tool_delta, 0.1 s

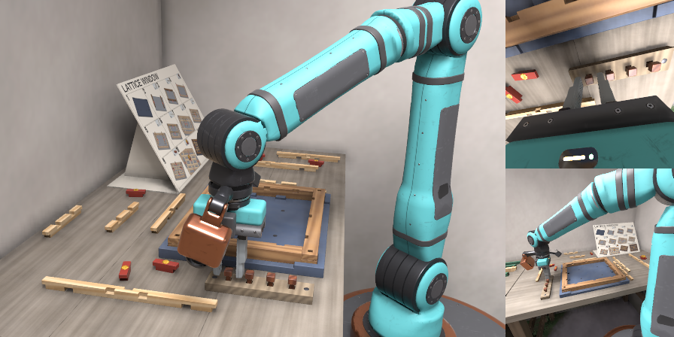R -25 427 731, 0 100 0, 98 0 -18, 28. Camera 1264, 1 32 95, 100 -4 0

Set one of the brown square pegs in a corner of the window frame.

R500500500501500500472
